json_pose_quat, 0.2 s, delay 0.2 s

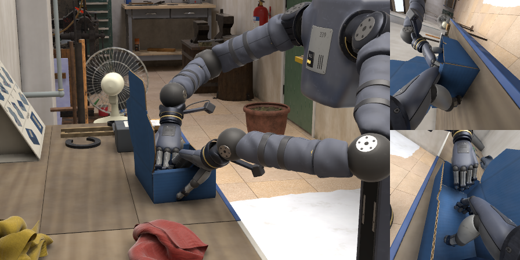R 488 -51 837, 1 0 -100, 35 94 1, 74, tips 14 4 124, 21 94 125, 4 92 125, -12 95 121, -27 94 107. L 500 87 844, 56 -17 -81, 6 98 -17, 20, tips 14 -29 123, 21 -66 125, 4 -64 125, -12 -63 122, -28 -64 109. Base. Camera 817 1547 1372, -23 -94 -24, -97 24 0
{"right": {"position": [0.488, -0.051, 0.837], "rotation": [0.004, 0.177, 0.984, 0.003], "gripper": 0.074, "thumb": [0.014, 0.004, 0.124], "index": [0.021, 0.094, 0.125], "middle": [0.004, 0.092, 0.125], "ring": [-0.012, 0.095, 0.121], "little": [-0.027, 0.094, 0.107]}, "left": {"position": [0.500, 0.087, 0.844], "rotation": [0.294, 0.001, 0.951, -0.091], "gripper": 0.020, "thumb": [0.014, -0.029, 0.123], "index": [0.021, -0.066, 0.125], "middle": [0.004, -0.064, 0.125], "ring": [-0.012, -0.063, 0.122], "little": [-0.028, -0.064, 0.109]}, "base": [0.000, 0.000, 0.000]}

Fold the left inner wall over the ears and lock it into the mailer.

{"right": {"position": [0.488, -0.055, 0.819], "rotation": [-0.003, 0.174, 0.985, 0.000], "gripper": 0.087, "thumb": [0.012, -0.007, 0.123], "index": [0.021, 0.093, 0.125], "middle": [0.005, 0.095, 0.126], "ring": [-0.012, 0.094, 0.121], "little": [-0.028, 0.096, 0.107]}, "left": {"position": [0.504, 0.090, 0.825], "rotation": [0.302, 0.010, 0.949, -0.093], "gripper": 0.023, "thumb": [0.015, -0.028, 0.123], "index": [0.021, -0.067, 0.125], "middle": [0.004, -0.065, 0.125], "ring": [-0.012, -0.062, 0.122], "little": [-0.028, -0.063, 0.109]}}
